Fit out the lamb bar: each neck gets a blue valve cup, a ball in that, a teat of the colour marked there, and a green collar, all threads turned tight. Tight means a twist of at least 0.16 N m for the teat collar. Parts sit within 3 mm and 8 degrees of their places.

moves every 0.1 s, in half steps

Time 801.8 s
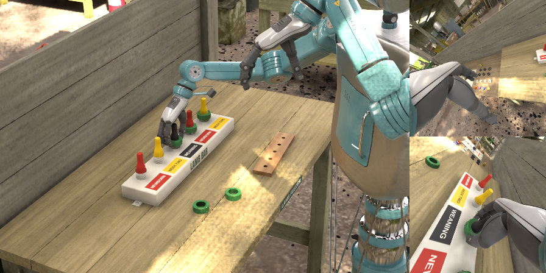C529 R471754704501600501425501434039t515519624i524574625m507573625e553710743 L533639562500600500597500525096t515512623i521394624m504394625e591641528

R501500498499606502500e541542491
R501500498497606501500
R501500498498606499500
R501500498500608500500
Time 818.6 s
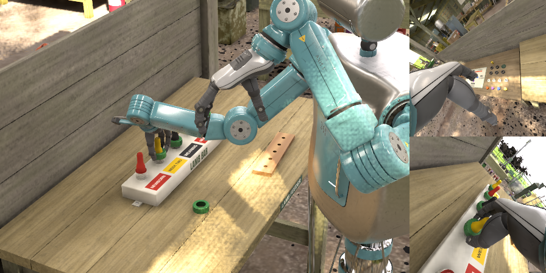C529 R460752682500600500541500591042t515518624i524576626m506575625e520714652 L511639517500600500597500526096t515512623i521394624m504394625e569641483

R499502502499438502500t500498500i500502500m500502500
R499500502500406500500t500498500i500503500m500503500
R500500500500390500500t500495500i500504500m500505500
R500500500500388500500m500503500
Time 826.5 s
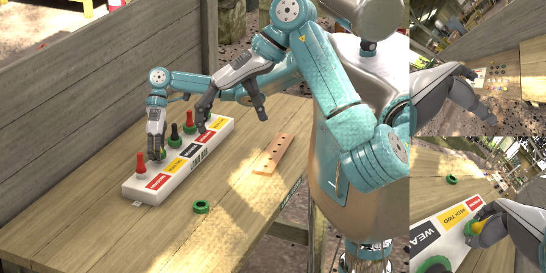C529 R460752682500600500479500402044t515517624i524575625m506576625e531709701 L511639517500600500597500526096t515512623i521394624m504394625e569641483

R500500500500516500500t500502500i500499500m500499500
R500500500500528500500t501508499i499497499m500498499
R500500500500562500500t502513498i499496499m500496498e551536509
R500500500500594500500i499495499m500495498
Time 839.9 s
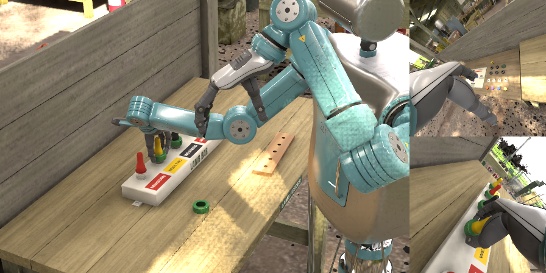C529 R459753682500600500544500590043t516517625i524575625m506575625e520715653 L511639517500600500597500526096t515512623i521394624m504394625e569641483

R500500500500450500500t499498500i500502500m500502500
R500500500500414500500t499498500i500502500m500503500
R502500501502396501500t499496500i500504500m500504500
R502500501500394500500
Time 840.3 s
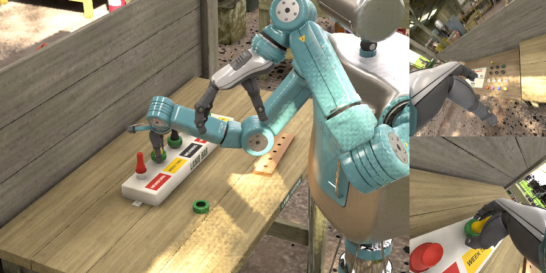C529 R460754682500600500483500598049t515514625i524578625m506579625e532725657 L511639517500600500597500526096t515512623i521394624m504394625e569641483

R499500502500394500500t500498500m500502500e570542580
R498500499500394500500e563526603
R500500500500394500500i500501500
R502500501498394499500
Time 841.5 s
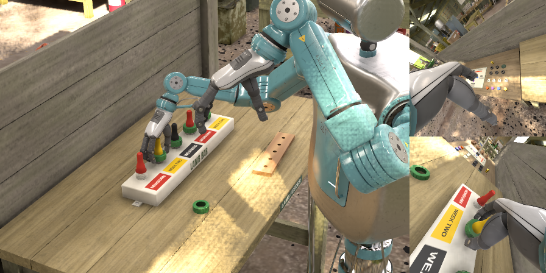C529 R460754682500600501437501423052t515513625i524580625m506580625e542716704 L511639517500600500597500526096t515512623i521394624m504394625e569641483

R499496502497438501500
R498496504499478502500
R501500503500496500500
R500500500
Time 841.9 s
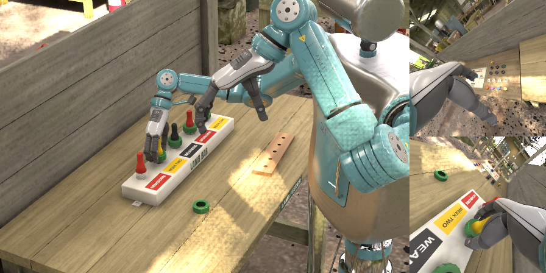C529 R460753682500600500461500408052t515513625i524580625m506580625e536712704 L511639517500600500597500526096t515512623i521394624m504394625e569641483

hold
hold
hold
R500500500500504500500t500506500i500495500m500494500
R500500500500506500500t500511500i500489500m500490500
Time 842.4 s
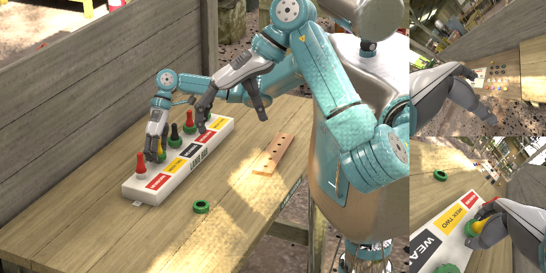C529 R460753682500600500460500408052t515513625i524580625m506580625e536712704 L511639517500600500597500526096t515512623i521394624m504394625e569641483

R500500500500506500500t500506499i500497500m500497499
R500500500501508498500t501513498i499496499m500495498
R500500500500516500500t502521495i499493498m500492497
R500500500500528500500t502522495i499491498m500490497
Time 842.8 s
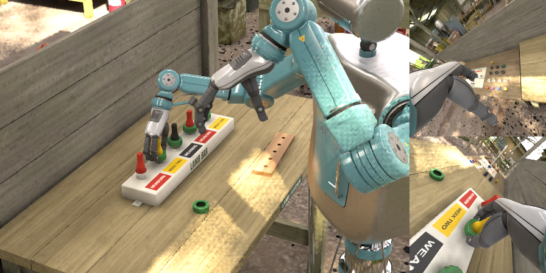C529 R460754682500600500453500412040t515519624i524574625m506575625e538713704 L511639517500600500597500526096t515512623i521394624m504394625e569641483

R500500500500560500500t502522495i499489498m500489497
R498500499500594500500e561542494
R500500500500610500500
R500500500500612500500t502522495e541550455
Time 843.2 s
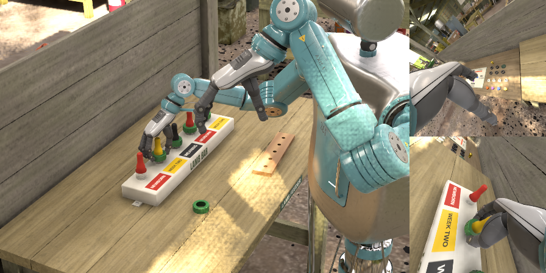C529 R460754682501600500411501454039t515520624i524574625m506574625e549721703 L511639517500600500597500526096t515512623i521394624m504394625e569641483

R500500500500612500500
R500500500500614500500
R500500500502614501500
R499500502502614501500
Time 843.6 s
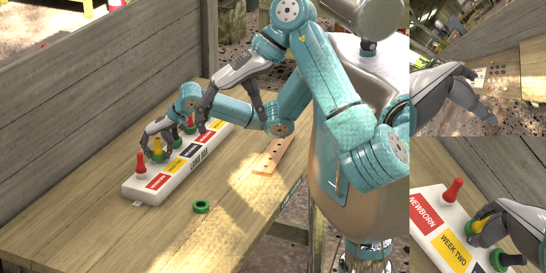C529 R460754682500600500406500535039t515520624i524574625m506574625e550730687 L511639517500600500597500526096t515512623i521394624m504394625e569641483

R499500502500612500500
R499500502501612498500
R501500503501614498500t506522495
R502500501503606499500
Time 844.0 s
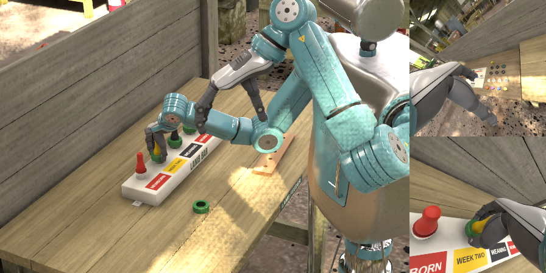C529 R459754682500600499462501593038t509520624i525573625m507574625e538729666 L511639517500600500597500526096t515512623i521394624m504394625e569641483

R502498501503568499500t512522495m499489497
R498498499502526501500
R496498498t516521496i497489498
hold
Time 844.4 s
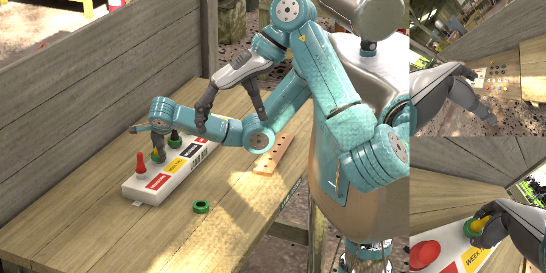C529 R460754682500600500492500600036t506522623i525573625m506572624e533726661 L511639517500600500597500526096t515512623i521394624m504394625e569641483

R496498500500504500500t518521496
R494498499500522500500
R494498499500538500500t519521495
R492498499499528502500
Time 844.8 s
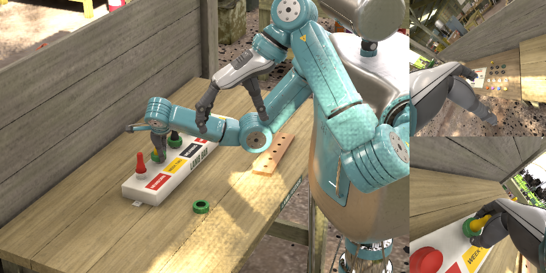C529 R461754682501600500506500600034t507523623i524574625m506570624e530724659 L511639517500600500597500526096t515512623i521394624m504394625e569641483

hold
R489498500501504503500t519520495i498487497m499494498
hold
hold
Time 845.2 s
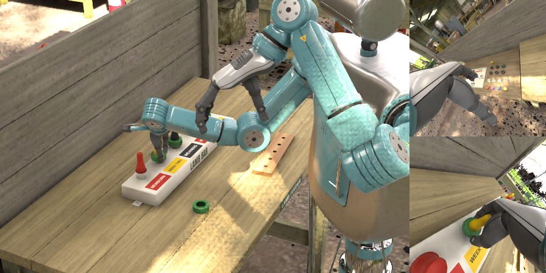C529 R461754682501600501511499599033t507524623i524574625m505570624e529723658 L511639517500600500597500526096t515512623i521394624m504394625e569641483

R488496502499496502500t513515497i498490498m500496499
R488496502499490502500t505505500i499497500m500499500
R488496502498488504500t500499500i500501500m500501500
R488496502499482502500t501499500i500501500m500501500
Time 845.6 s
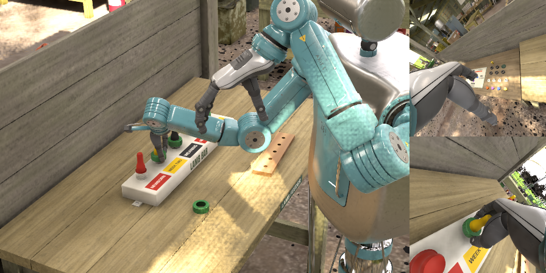C529 R461754682501600500506500600036t506522623i524575626m505571624e530724659 L511639517500600500597500526096t515512623i521394624m504394625e569641483

R491498501499448502500t501498500i501502500m501502500e531524535
R493500501499410502500t502499500i500502500m501502500e558538562
R497500501500390500500t503494500i500505500m501505500
R500498500500386500500t506488500i500510500m501511500
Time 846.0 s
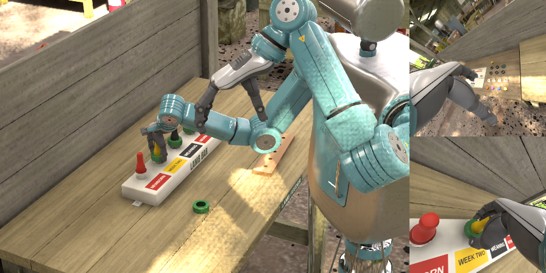C529 R460753682500600500462500592043t507519624i524577625m506575625e540730669 L511639517500600500597500526096t515512623i521394624m504394625e569641483

R500500500500386500500t508483500i500513500m501516500
R500500500500388500500t506489501i500508500m500511501
R500500500499388502500t503496501i500503500
R499496502497394501500m500500501
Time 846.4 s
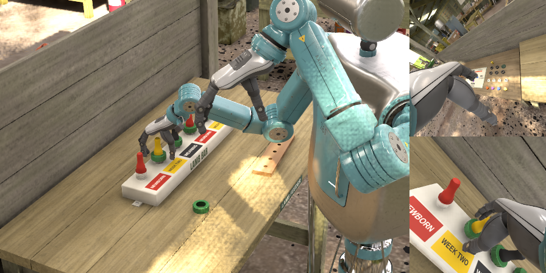C529 R460754682501600501406500535071t515503624i524589626m506590625e550730687 L511639517500600500597500526096t515512623i521394624m504394625e569641483

R499484502497432501500t500501500m500499500
R500470500499474502500
R499444497500488500500
R502424496500486500500
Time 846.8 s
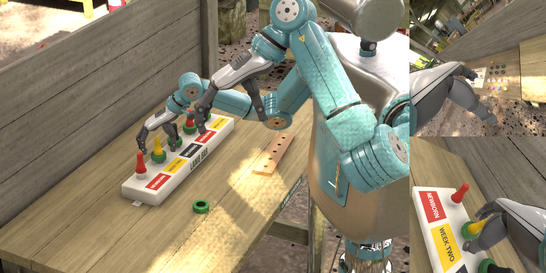C529 R460749682500600500400500494070t515504625i524589626m506589626e549725696 L511639517500600500597500526096t515512623i521394624m504394625e569641483

R515430480498476499500
R530452456498466499500
R543488436500462500500
R552520424500462500500
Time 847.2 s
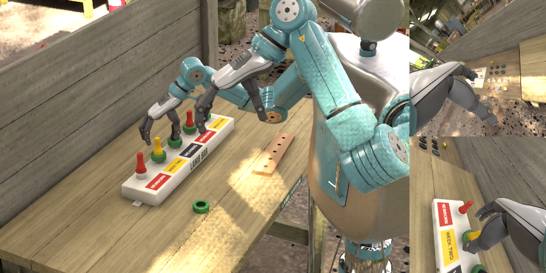C529 R464736675500600500403500475070t515504624i524589626m506589626e548723699 L511639517500600500597500526096t515512623i521394624m504394625e569641483

R556536420500462500500
R554538419498462499500
R554538419499462497500
R554538419500462500500
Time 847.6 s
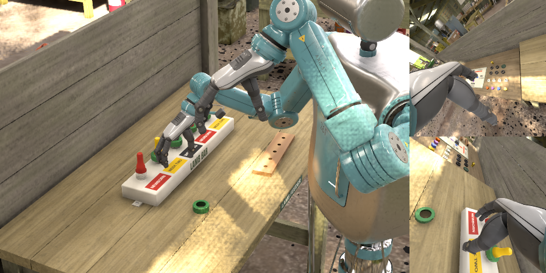C529 R477745656500600500416500445070t515504624i524589626m506589626e555727697 L511639517500600500597500526096t515512623i521394624m504394625e569641483

R553540421500462500500
R553542422498464499500
R548544427498468499500
R542544437500474500500
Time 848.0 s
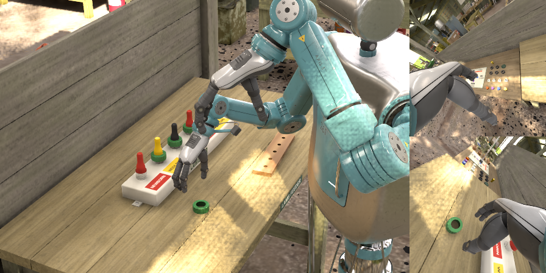C529 R488754639500600500434500425070t515504624i524589626m506589626e559729694 L511639517500600500597500526096t515512623i521394624m504394625e569641483

R528538460500484500500
R515528480
R505516493498498499500
hold
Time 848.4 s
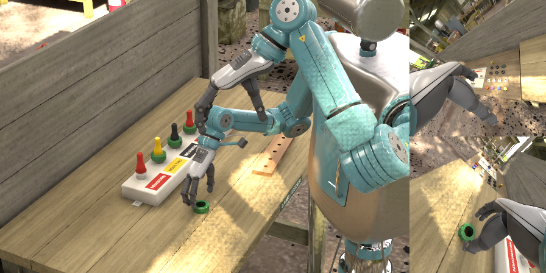C529 R492760633500600500439500420070t515504624i524589626m506589626e561731693 L511639517500600500597500526096t515512623i521394624m504394625e569641483

hold
hold
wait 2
R499498502
hold
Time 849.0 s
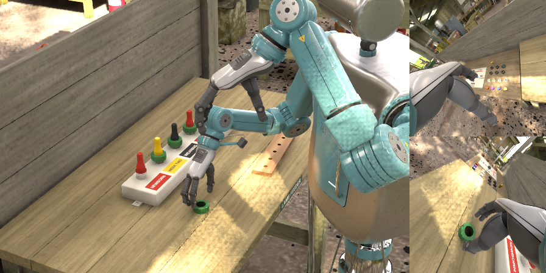C529 R492760633500600500440500420070t515504624i524589626m506589626e561731693 L511639517500600500597500526096t515512623i521394624m504394625e569641483

hold
hold
R498512499t500505500i500495500m500494500
R501524498t500511500i500490500m500489500
R501532498t500511500i500489500m500488500
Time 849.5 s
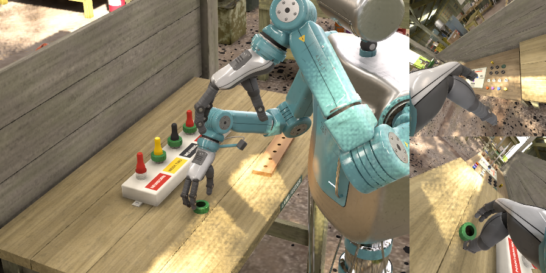C529 R492762633500600500440500420060t515509625i524584626m506584626e562731693 L511639517500600500597500526096t515512623i521394624m504394625e569641483

R500534500t500511500i500489500m500488500
R500526500t500509500i500495500m500494500
R500516500t500502500i500494500m500496500
Ri500498499m500498499e505504493
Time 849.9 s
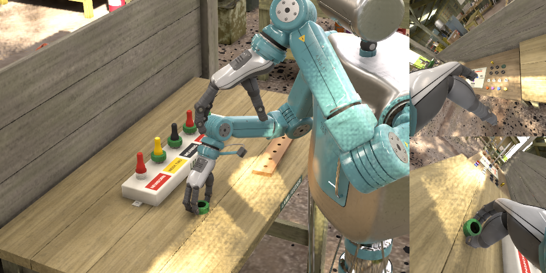C529 R492767633500600500440500420042t515518625i524576626m506574626e563732692 L511639517500600500597500526096t515512623i521394624m504394625e569641483

Rt501505499i499496499m500496498
Rt501512498i499495499m500495498
hold
Rt501513498i499493499m500493499
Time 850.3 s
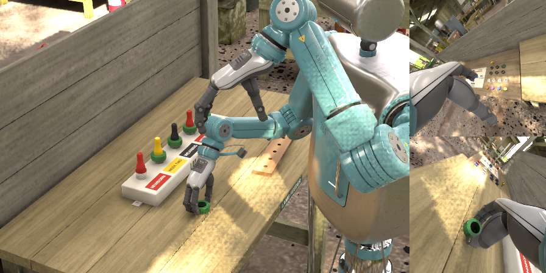C529 R492768633500600500440500420040t515518624i524574625m506572625e564732691 L511639517500600500597500526096t515512623i521394624m504394625e569641483

Ri499492499
hold
Rt500513498
R500498500
R500490500
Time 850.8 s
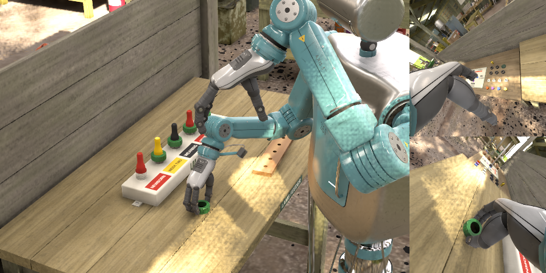C529 R492767633500600500439500420039t515518624i524573625m506572625e564732691 L511639517500600500597500526096t515512623i521394624m504394625e569641483

R497476501
R485454509500494500500
R468438519500488500500
R448434530500484500500
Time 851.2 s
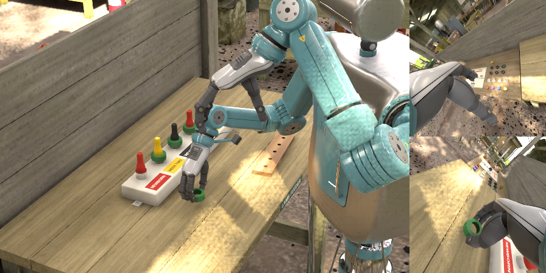C529 R487757636500600500444500417039t515518624i524573625m506572625e558730694 L511639517500600500597500526096t515512623i521394624m504394625e569641483

R433436539501480498500
R427438543500478500500
R425442544500476500500e423458502
R422444545500478500500
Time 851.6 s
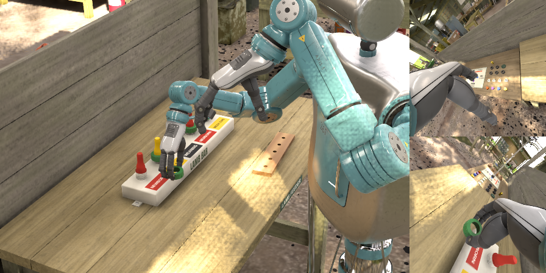C529 R472744645500600500459500409039t515518624i524573625m506572625e541721696 L511639517500600500597500526096t515512623i521394624m504394625e569641483

R422444545500478500500
R424446546500478500500
R424450546502478501500
R427462543502482501500
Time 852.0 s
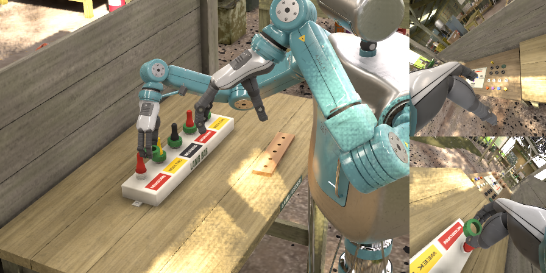C529 R455733655500600500474500403039t515518624i524573625m506572625e525709694 L511639517500600500597500526096t515512623i521394624m504394625e569641483

R436478538500488500500
R460500522500494500500
R485518509
hold
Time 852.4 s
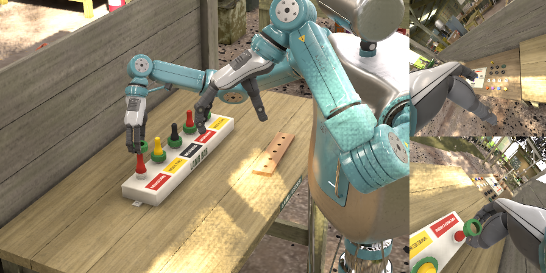C529 R448733660501600500479500402039t515518624i524573625m506572625e517701691 L511639517500600500597500526096t515512623i521394624m504394625e569641483

hold
R500502500
R500502500
hold
hold
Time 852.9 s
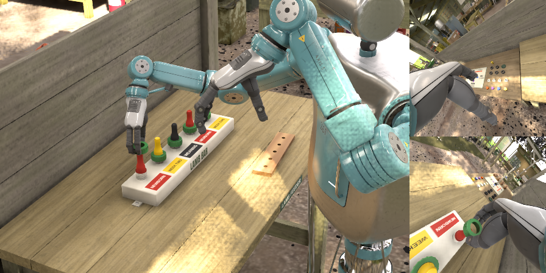C529 R448734660500600500478500402039t515518624i524573625m506572625e518702691 L511639517500600500597500526096t515512623i521394624m504394625e569641483

R496512498
R494526498
R494546498
R498562499
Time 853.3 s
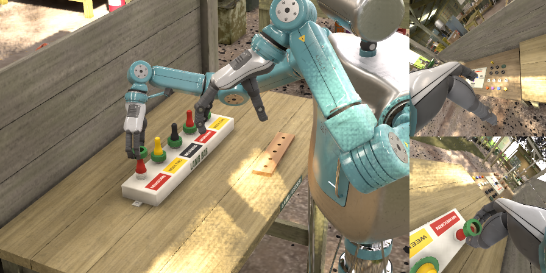C529 R447739659500600500478500402039t515518624i524573625m506572625e518703690 L511639517500600500597500526096t515512623i521394624m504394625e569641483

R500566500
R500556500
R500536500
R500522500
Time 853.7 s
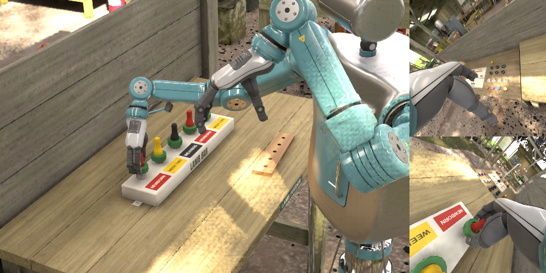C529 R447751659500600500478500402039t515518624i524573625m506572625e519706688 L511639517500600500597500526096t515512623i521394624m504394625e569641483

hold
R501504498
hold
hold
R504502502500502500500
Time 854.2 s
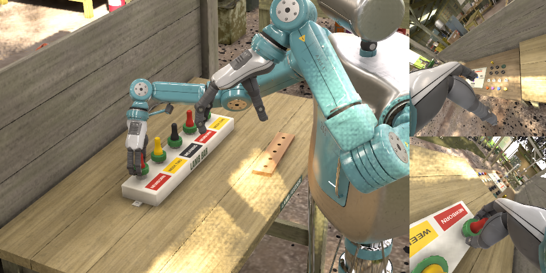C529 R447751659500600500478500402039t515517624i524573625m506570625e519706688 L511639517500600500597500526096t515512623i521394624m504394625e569641483

R506502502500514500500i500494499m500496499
R506502502501550498500
R506502502501586498500
R504502500500604500500e570558519
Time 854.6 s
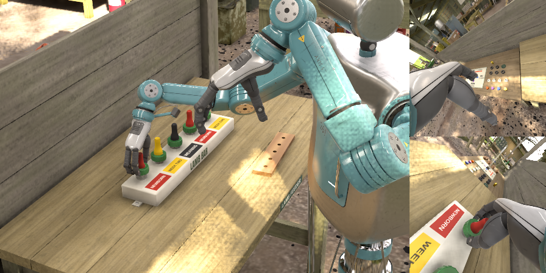C529 R448751660500600500447500415039t512518624i524573625m506572625e527712692 L511639517500600500597500526096t515512623i521394624m504394625e569641483

R504502500500608500500
R503502499500610500500
R503502497500610500500t505513498m500493498e529546452
R503502497499608502500
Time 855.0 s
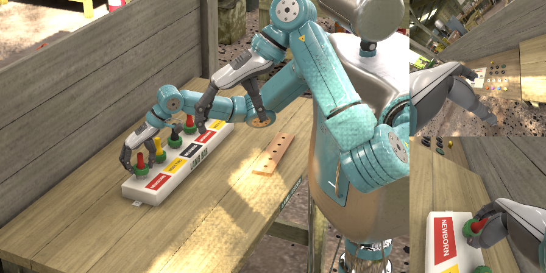C529 R448751660500600501402500479039t512518624i524573625m506572625e537723688 L511639517500600500597500526096t515512623i521394624m504394625e569641483

R502502496500608500500
R502502496500610500500
R500502496500610500500
R500500496500610500500
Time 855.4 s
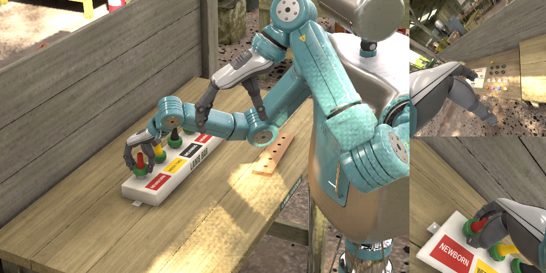C529 R448752660500600500416500555039t513518624i524573625m506572625e534726670 L511639517500600500597500526096t515512623i521394624m504394625e569641483

R500500496500610500500
R498500495500610500500
R497500497502608501500t505514498m500494499
R497500497502602501500
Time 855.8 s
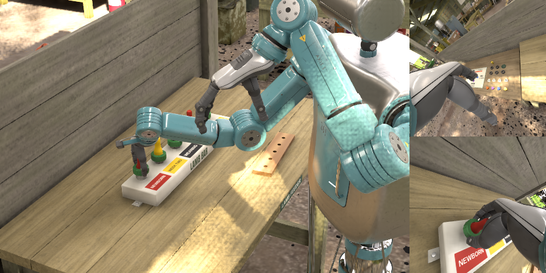C529 R449752660501600500481500598039t513518624i524573625m506572625e523717652 L511639517500600500597500526096t515512623i521394624m504394625e569641483

R494500498502594501500
R494500498501568503500
R496498498499532502500t507514498i499494499
hold
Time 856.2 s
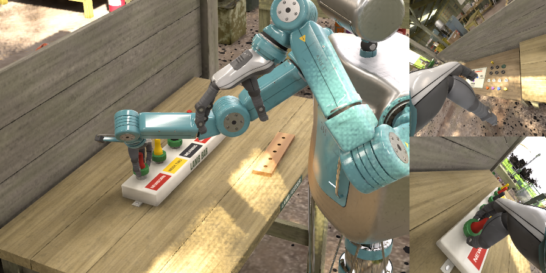C529 R449752660501600500529500596039t514518624i524573625m506572625e513704646 L511639517500600500597500526096t515512623i521394624m504394625e569641483

hold
R494500499t505513498
R494500499501496503500t502506499i500497499m500497499
R494500499499490502500t499500500i500499500m500500501
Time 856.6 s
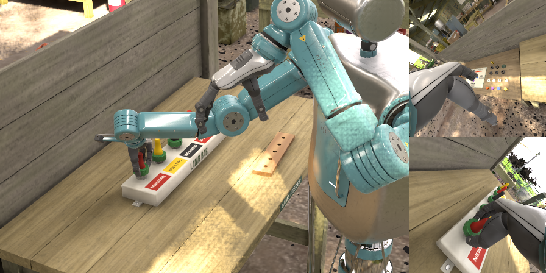C529 R449752660501600500528500596040t515518624i524574625m506572625e513704646 L511639517500600500597500526096t515512623i521394624m504394625e569641483

R496500500499480502500t500499500i500501500m500501500
R496500500500468500500t500498500i500501500m500501500
R496500500500438500500t501497500i500502500m500502499e541560531
R497498501499406502500t500496500i500503500m500503500
